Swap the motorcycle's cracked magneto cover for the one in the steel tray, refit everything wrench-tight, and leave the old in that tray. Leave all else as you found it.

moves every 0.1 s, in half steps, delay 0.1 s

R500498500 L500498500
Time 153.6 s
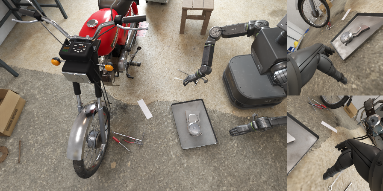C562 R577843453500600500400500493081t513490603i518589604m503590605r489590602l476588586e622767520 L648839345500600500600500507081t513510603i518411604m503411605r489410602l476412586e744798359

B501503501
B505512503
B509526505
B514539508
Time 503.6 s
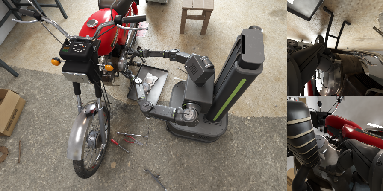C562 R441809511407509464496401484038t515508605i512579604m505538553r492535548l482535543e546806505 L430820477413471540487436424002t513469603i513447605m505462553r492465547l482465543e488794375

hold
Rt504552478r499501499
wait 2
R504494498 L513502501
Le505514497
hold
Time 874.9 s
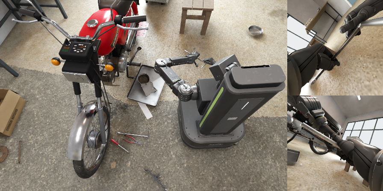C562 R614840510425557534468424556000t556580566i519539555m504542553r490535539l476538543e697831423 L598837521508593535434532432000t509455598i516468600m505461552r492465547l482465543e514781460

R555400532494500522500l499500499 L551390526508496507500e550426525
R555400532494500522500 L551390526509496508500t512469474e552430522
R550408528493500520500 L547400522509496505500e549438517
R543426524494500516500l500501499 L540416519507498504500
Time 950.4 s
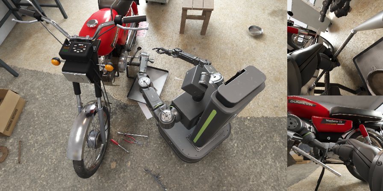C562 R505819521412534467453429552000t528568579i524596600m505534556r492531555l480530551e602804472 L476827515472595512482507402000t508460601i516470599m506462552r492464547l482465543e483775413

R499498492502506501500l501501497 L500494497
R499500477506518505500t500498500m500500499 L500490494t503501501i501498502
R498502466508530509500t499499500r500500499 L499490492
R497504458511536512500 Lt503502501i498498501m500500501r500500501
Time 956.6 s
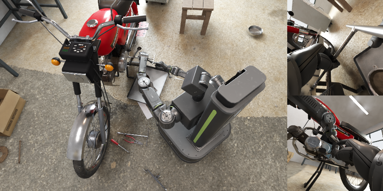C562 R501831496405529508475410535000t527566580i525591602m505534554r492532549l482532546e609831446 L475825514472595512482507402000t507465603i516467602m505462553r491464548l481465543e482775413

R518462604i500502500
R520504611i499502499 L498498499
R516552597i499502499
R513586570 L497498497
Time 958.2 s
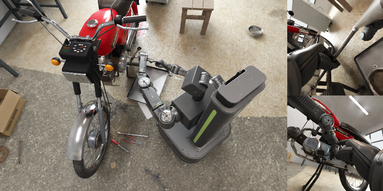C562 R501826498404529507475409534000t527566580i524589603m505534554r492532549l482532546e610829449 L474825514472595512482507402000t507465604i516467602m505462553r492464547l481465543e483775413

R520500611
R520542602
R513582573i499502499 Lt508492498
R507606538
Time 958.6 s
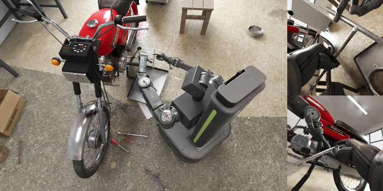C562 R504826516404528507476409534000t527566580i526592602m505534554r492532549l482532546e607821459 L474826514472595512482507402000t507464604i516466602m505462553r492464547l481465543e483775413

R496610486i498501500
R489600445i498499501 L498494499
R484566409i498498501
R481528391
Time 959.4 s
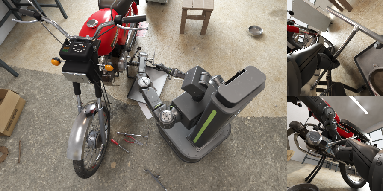C562 R501840497405529507475409535000t527566580i523592602m505534554r492532549l482532546e605830447 L474826514472595512482508402000t507465604i516467602m505462553r492464547l481465543e482775413

R505390528
R510408567i501501499
R518446598i501502499 L498500499
R520488613i501503499
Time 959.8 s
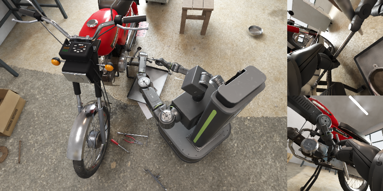C562 R501823502404529507475409534000t527566580i524589603m505534554r492532549l482532546e611827452 L474825514472595512482507402000t507465604i516467602m505462553r492464547l481465543e482775413

R520538605
R515572583i500502499
R509592545i499501499
R502592513
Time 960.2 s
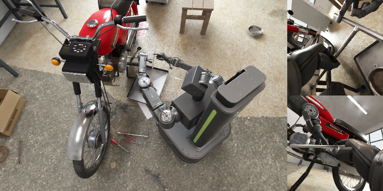C562 R504830518404528506476409534000t527566580i526593601m505534554r492532549l482532546e604820460 L474826514472595512482507402000t507465604i516467602m505462553r492464547l481465543e483775413

R498578487i498500500
R495560475
R494542471
R495528472
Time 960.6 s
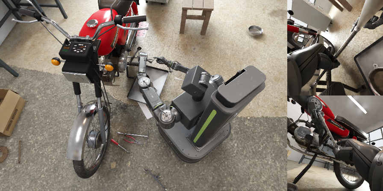C562 R504843517404528507476409534000t527566580i524595601m505534554r492532549l482532546e595821458 L473826514472595512482507402000t507465604i516467602m505462553r492464547l481465543e483775413

R496514480i500499501
R499506489
Ri501498501
Ri501497502
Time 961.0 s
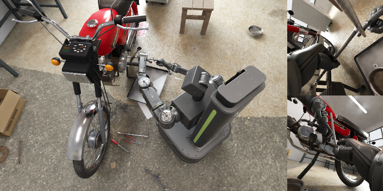C562 R503845514404528507476409534000t527566580i523595601m505534554r492532549l482532546e595823456 L473826514472595512482507402000t507465604i516467602m505462553r492464547l481465543e483775413

Ri501496502
hold
Ri500497501
Ri500497501
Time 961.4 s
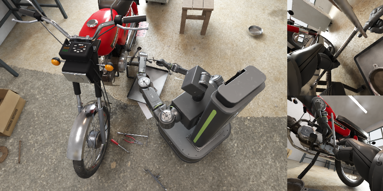C562 R504846514404528507476409534000t527566580i524592603m505534554r492532549l482532546e595823456 L473826514472595512482507402000t507465604i516467602m505462553r492464547l481465543e483775413

R500496500
Ri500498500
Ri500499500
R500498500
Ri500501499 L498496499
Ri500501499
Ri501501499
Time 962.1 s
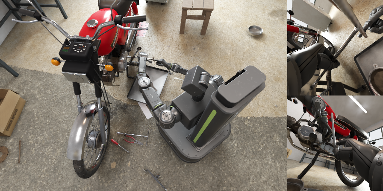C562 R503845514404528507476409534000t527566580i524591602m505534554r492532549l482532546e595823456 L473826515472595512482507402000t507465604i516467602m505462553r492464547l481465543e483775413

R498500487 L500496497
R495506463i501501500
R489500437
R484482415500500500500 L498496499
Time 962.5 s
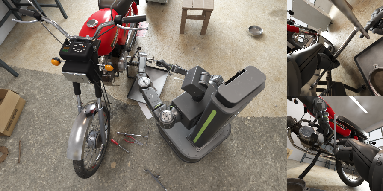C562 R503846511404529507475409534000t527566580i524593601m505534554r492532549l482532546e596824455 L473826514472595512482507402000t507465604i516467602m505462553r492464547l481465543e483775413

R486454416
R488428431
R495418461
R498418490 L500498497
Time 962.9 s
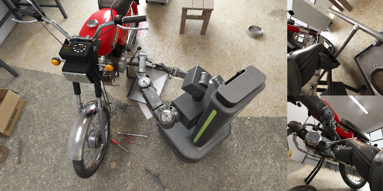C562 R501839498405529507475410535000t527566580i524591602m505534554r492532549l482532546e606829449 L473825515472595512482507402000t507465604i516467602m505462553r492464547l481465543e483775413

R501434511
R503450524i500502500
R505466525 Lt507490498
R506478524
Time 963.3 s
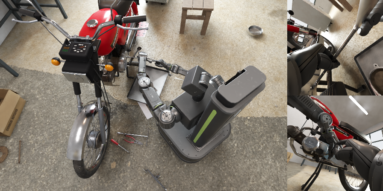C562 R501828500404529507475409534000t527566580i525592602m505534554r492532549l482532546e610827451 L473826514472595512482507402000t507465604i516467602m505462553r492464547l481465543e483775413

R504486517
R502492510i499500500
hold
Ri498500499
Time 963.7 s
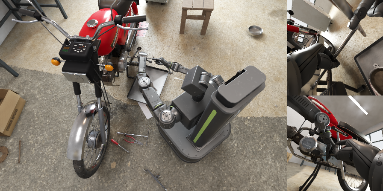C562 R501826503404528507475409534000t527566580i525591603m505534554r492532549l482532546e610825453 L473826514472595512482507402000t507464604i516466602m505462553r492464547l481465543e483775413

Ri498501499
Ri498503498
Ri499505498
Ri499505498
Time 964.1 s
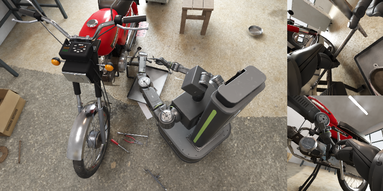C562 R501826503404528507476409534000t527566580i524590602m505534554r492532549l482532546e610825454 L473826514472595512482507402000t507464604i516466602m505462553r492464547l481465543e483775413

R500496503
R501496508
R502494513
R504494514497500500500
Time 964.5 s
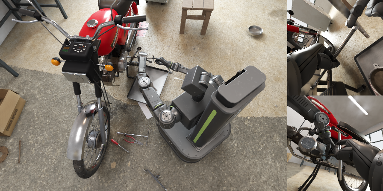C562 R501826504404528507476409534000t527566580i524593602m505534554r492532549l482532546e610825454 L473825514472595512482507402000t507464604i516465602m505462553r492464547l481465543e483775413

R504494514
R504494514
R504494514
R504496514i499502500
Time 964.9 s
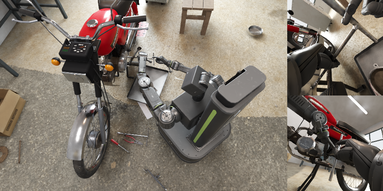C562 R502825506404528507476410535000t527566580i524593601m505534554r492532549l482532546e609824455 L473826514472595512482507402000t507464604i515465603m505462553r492464547l481465543e483775413

R502498515
R502500515i499501500
R501502514i499502499
R502500513
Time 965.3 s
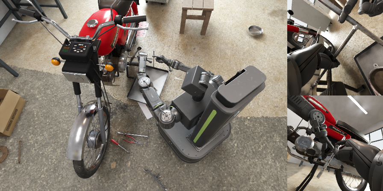C562 R502825508404528507476410535000t527566580i525594602m505534554r492532549l482532546e609823457 L473826514472595512482507402000t507464604i515465603m505462553r492464547l481465543e483775413

R502502513i498501500
R502502513i498499500
R502506513i498499500
R502506513
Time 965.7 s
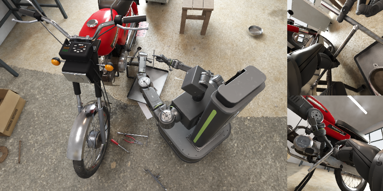C562 R503826511404528507476410535000t527566580i525595601m505534554r492532549l482532546e608822458 L473826514472595512482507402000t507464604i515465603m505462553r492464547l481465543e483775413

R504506511i498498501
R504506511i498497501
R504506511
R502508510
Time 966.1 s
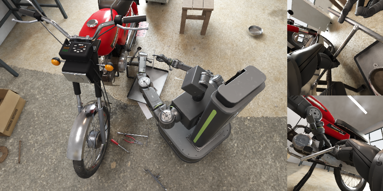C562 R503827513404528507476410535000t527566580i524593602m505534554r492532549l482532546e607821458 L473826514472595512482507402000t507464604i515465603m505462553r492464547l481465543e483775413

R501508508i498498501
R502510507
R502510507i499498501
R502512507
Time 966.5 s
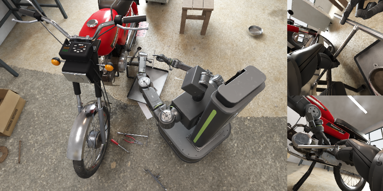C562 R503829514404528507476410535000t527566580i524592602m505534554r492532549l482532546e605821459 L473826514472595512482507402000t507464604i515465603m505462553r492464547l481465543e483775413

R500510506
R500512506
R500512503
R500514503
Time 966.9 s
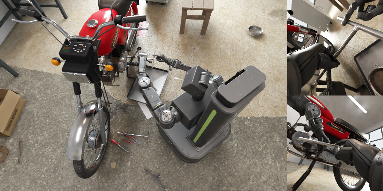C562 R504831515404528506476409535000t527566580i525593601m505534554r492532549l482532546e604821459 L473826514472595512482507402000t507464604i515465603m505462553r492464547l481465543e483775413

R500514503
R502514501i497495502 Lt507493498i501507497m500500499
R501494498 L500496497500500500500
Ri496493503
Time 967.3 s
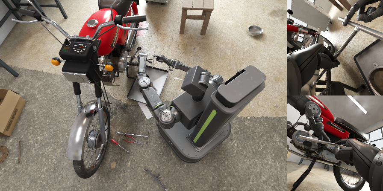C562 R504833516404528507476409535000t527566580i526596600m505534554r492532549l482532546e602821459 L473827514472595512482507402000t507463604i516464603m505462553r492464547l481465543e483776413

Ri496493503
Ri497494502 L501494498
R500498500
Ri497496501
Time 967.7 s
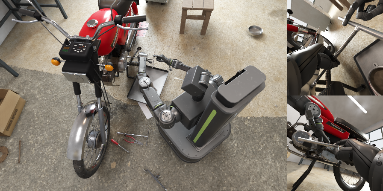C562 R504832516404528507476410535000t527566580i524592602m505534554r492532549l482532546e603821459 L473827514471595511482507402000t508463604i516464603m505462552r492464547l481465543e484776413

R507494498 Lt507483492i503519488m500500502r500501501l501501501
R521488494501500498500 L500492497t510468480i507531473r500501502
R528474492505498494500i499498501 L500490497t513457465i510538455r500500501
R522456496515490486500 Li510534458m500500501
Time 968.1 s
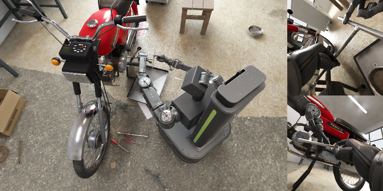C562 R505831515404529507475410535000t527566580i523591602m505534554r492532549l482532546e604821459 L473827514472595511483507402000t508459602i516470600m505462552r492465548l482466544e484776413

R510442501523484477500 Lt512462470i509529465r500499499l500499499
R498434506529480473500i500499500 Lt511465473i507526470m500501502
R492432509531480471500i502502499 Lt511465472i507526471
R488432508532480470500i502503499
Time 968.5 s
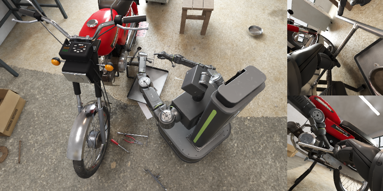C562 R507822515408540503461410520000t527566580i522589603m505534554r492532549l482532546e611814465 L473826514471595512483507402000t509456600i517474596m505461551r492464548l482465543e483775413

R489438506528482471500 Lt511466473i508527468
R492448506524484476500 Lt510468476i508528467m500501501r500500499
R496462505517488483500
R497478503
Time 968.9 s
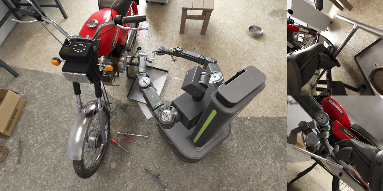C562 R505813517415553502447415501000t527566580i524592602m505534554r492532549l482532546e612801473 L473826514471595512483507402000t510455599i517474597m505461551r492464547l482465543e483775413

hold
hold
Lt509468476i508527468
hold
hold
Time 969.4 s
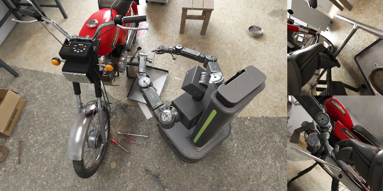C562 R505812517417555501445417498000t527566580i524592602m505534554r492532549l482532546e612797475 L473826514472595512483507402000t510455599i518475596m505461551r492464547l482465543e483775413

Rt503502500i500504498m500499504
Rt512507497i499510495m500501524r500497510l500499504 Lt509469478i508527468
Rt517513493i499521487m499532550r498512541l498502523
Rt516517486i498521485m499582538r494556550l491528541
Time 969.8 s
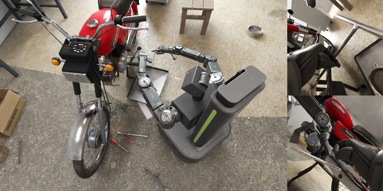C562 R505812517417555501445417498000t531568580i524596600m505532560r492531551l482531546e612797475 L473826514472595512483507402000t510455599i517475596m505461551r492464547l482465543e483775413

Rt509516484i499515488m499589511r494586525l485566527
Rt503510487i499507493r496575497l486569504 Li508527467
Rt499506492i500504496m500521487 Li508526467
Rt500501499i499496503m500503498r500510493 Lt509469476i509524467
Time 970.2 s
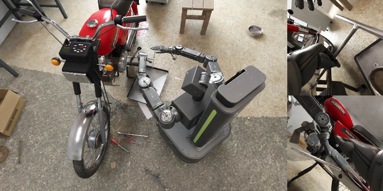C562 R505812517417555501445417498019t548586564i522617585m503618595r486606595l468587585e612797475 L473826514471595512483507402000t509455600i517475596m505461551r492464547l482465543e483775413

Rt503498501i498478510m500486507r500495503l501501498 Lt508469475i508525469
Rt502496504i497460509m500466509r501476509l503487507 Lt508470475i508523471
Rt506494504i498458499m501456502r502459505l505470509 Lt508471477i508521474
Rt504496503i499473495m501466495r502461498l505462501 Lt507473478
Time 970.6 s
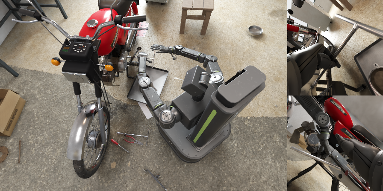C562 R505812517417555501445417498003t549586563i520596595m503607600r486607593l468598578e612797475 L473826514471595512483507402000t509454599i518477594m505461551r492464547l482465543e483775413

Rt504497501r502474492l504471494 Lt506475480
Rt502498501i500496498m500493496 Li508520475
Lt505476481i508519476
R498500499 Lt505475482
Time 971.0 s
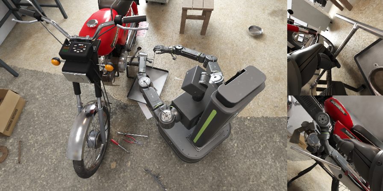C562 R505812517417555501445417498000t554581566i519569589m504573594r489567589l473559577e612797475 L473826514471595512483507402000t510454597i518478592m505461550r492464547l482465543e483775413

R483510498503500500500 Lt506475483i507519478
R466524497
R444540497506500500500 Lt506473482i506519478
R435552496507500498500 Li507521475
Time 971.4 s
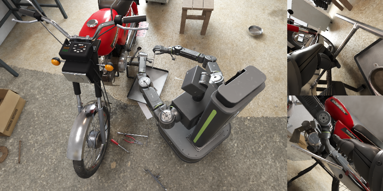C562 R503813517417555502445417497000t554580567i519568588m504571594r489566589l474558577e609798475 L473826514471595512483507402000t510454597i518478593m505462550r492464547l482465543e483775413

R442556497 Lt507471481
R459552498 Lt507471481
R477542501503500500500 Lt508470480i507522473
R487530502 Lt508470479i507521473
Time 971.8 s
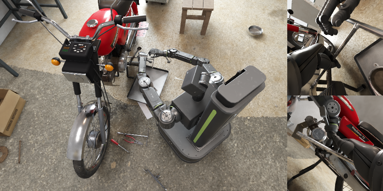C562 R493823517417556503444417495000t554580567i519568588m504571594r489566589l474558577e597802473 L473826514471595512483507402000t509456599i518478593m505462550r492464547l482465543e483775413

R494516500 Lt509468478i506523473
hold
hold
Ri500495497m500494497r500494498l500495497 Lt509468477i507524470
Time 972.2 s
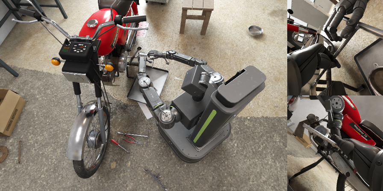C562 R492827517417555503444417494000t554580567i519568588m504571594r489566589l474558577e593803471 L473826514471595512483507402000t509456600i518477595m505461550r492464547l482465543e483775413

Ri500489494m500487493r500488494l501491494
Ri500489494r500489493l501491494
Ri499490493m500489492r501490492l501492494 Li507524471
Ri499492492m500491492r501492492l501493493
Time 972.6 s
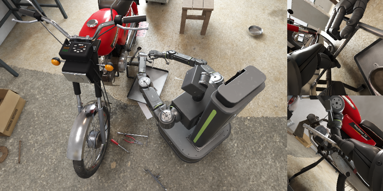C562 R492827517417556503444417494000t554580567i519557582m504559587r489555582l475549571e594803471 L473826514471595512483507402000t509456600i518478594m505461550r492464547l482465543e483775413

Ri500493492m500492491r500492491l501494493 Li506523472
Ri500494492m500493491r500494491l500496492
Ri500495492m500494491r500495491l500497492
Ri500495491m500494490r501495491l500497492
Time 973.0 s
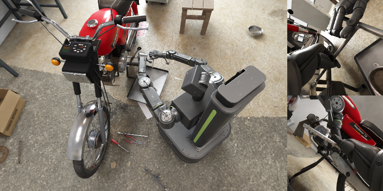C562 R492827517417556503444417494000t554580567i519548572m504549576r490545571l475542561e594803472 L473826514471595512483507402000t509456599i518477594m505461550r492464547l482465543e483775413

Ri500495491m500494490r500495490l500496492
Ri500495491m500495490r500495490l500497492
Ri500498496m500498496r500498496l500499497 Li506523473
Ri501500500m500501500
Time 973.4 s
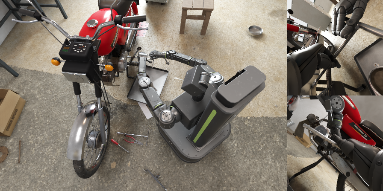C562 R492827517417556503444417494000t554580567i519542561m504542563r490539559l475538551e594803472 L473826514471595512483507402000t509456600i518478594m505462550r492464547l482465543e483775413

Ri500500499m500500499r500500499l501500500
Li507524471
Ri500500497m500500497r500500498l500500499
Ri500500496m500500496r500500497
Rl499500499
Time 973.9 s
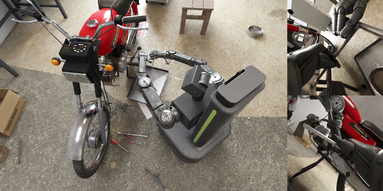C562 R492827517417556503444417494000t554580567i519542560m504542562r490539558l476538551e593803472 L473826514471595512483507402000t509456599i518477595m505461550r492464547l482465543e483775413

Ri500500496m500500496r500500497l500500498
Rm500500497r500500497 Li507523473
Ri500500497m500500497
Ri500500498l500500499
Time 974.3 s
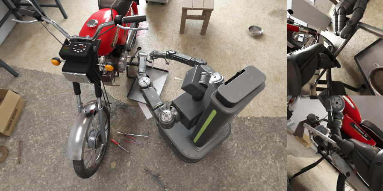C562 R492827517417556503444417494000t554581566i519541558m504543557r490539554l476538549e593803472 L473826514471595512483507402000t509456600i518478594m505462550r492464547l482465543e483775413

Li507524472
Rm500500498r500500499
hold
Ri500500497m500500497r500500498l500500499
Rr500500498
L500496497
R498498499497500500500m500500497r500500498l500500499
R497500497490500502500m500500498r500500499 L498496499t510467477i506523473
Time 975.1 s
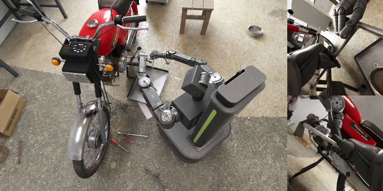C562 R492827517417556503444417494000t554581566i519541557m504542555r490539551l476538547e593803471 L473826514471595512483507402000t509456600i518478594m505462550r492464547l482465543e483775413

R495502496478500504500 L497496497
R495504493468500506500r500500499
R495502490458500508500m500501498 L497496497
R495504490455500509500i500500497m500501497r500501498 L497494497t510466475i507524472
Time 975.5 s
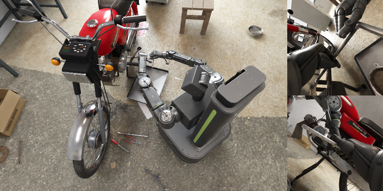C562 R491827517416554498446416502000t554580566i519540557m504541554r490539550l476538547e592804471 L473826515471595512483507402000t509456600i518477595m505461550r492464547l482465543e484776413

R495502488451500510500
R495504488448498511500t497501500i501501494m500502495r500501497l500500499
R495502485445498511500t495502500m500502495 L497490497
R496502486444496512500t495502499
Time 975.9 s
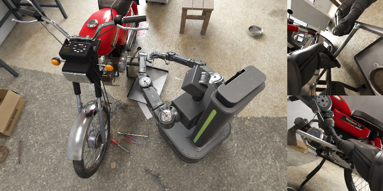C562 R491827516414550489449416519000t554580567i518538559m504540555r490538550l476538547e592805470 L473827515471595511483507402000t509456600i518477595m505461550r492464547l482465543e484776414

R496500483443494511500t495502499r500502496l500500499 L496486499
R496500483440494514500t496502499
R496500483437494514500l500500499 L496484499i506523473
R496498483436494516500t498501500r500503496l500500499 L497482500t511464470i505521478
